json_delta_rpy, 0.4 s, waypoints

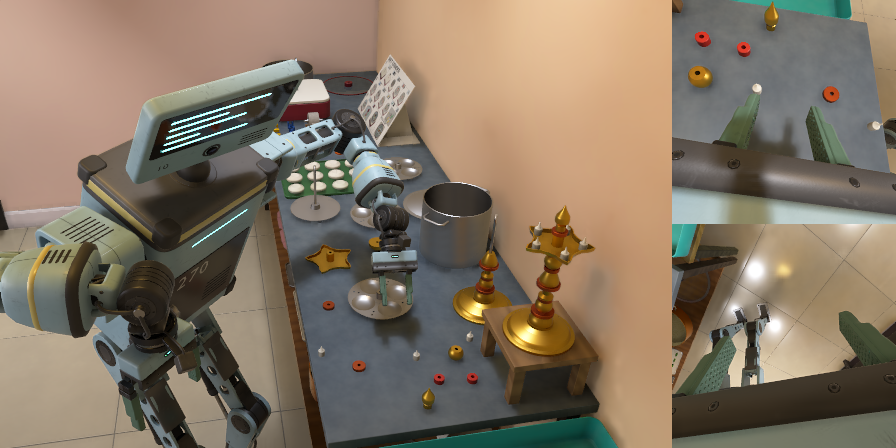R 373 -374 383, 0 0 -100, 0 -100 0, 110. L 422 314 130, 44 -58 -68, -81 -59 -2, 50. Base. Camera 994 -837 1169, -46 71 -54, 84 55 0

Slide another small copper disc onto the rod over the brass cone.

{"right": {"position": {"x": 0.1, "y": -0.1, "z": -0.1}}, "left": {"position": {"x": -25.7, "y": -131.6, "z": -84.3}, "rotation": {"roll": -0.2, "pitch": 0.1, "yaw": -13.9}}, "base": {"forward": -0.1, "left": 0.1, "turn_left": 0.0}}
